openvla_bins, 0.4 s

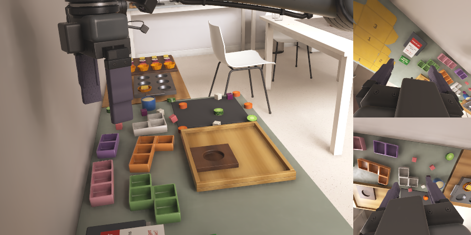R -175 -143 1133, 8 94 34, -42 -28 86, 71. L -101 -21 498, 4 93 36, -56 -28 78, 94. Base. Camera 517, -7 -91 -41

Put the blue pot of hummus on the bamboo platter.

140 146 183 130 138 133 193 128 128 128 128 128 128 255 128 128 128
